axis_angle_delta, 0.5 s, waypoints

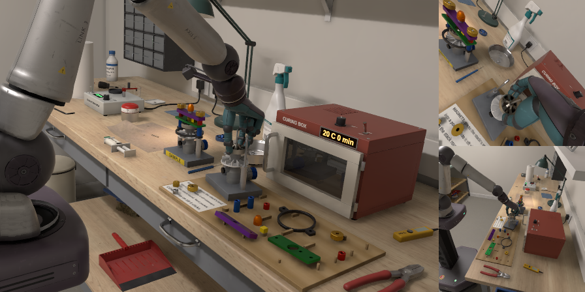R 576 100 121, 0 0 -100, 95 31 0, 43, tips 14 18 124, 24 76 125, 6 76 125, -10 43 56, -22 42 50. Base. Camera -97 -702 456, 58 75 -31, 80 -59 7

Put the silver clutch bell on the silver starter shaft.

position: 0.0 0.0 -0.2; rotation: -0.34 0.53 -0.78 0.2; gripper: 5.9; thumb: 0.0 -0.9 0.0; index: 0.0 0.7 0.0; middle: 0.0 0.7 0.0; ring: 0.0 -0.1 0.4; little: 0.0 -0.1 0.3
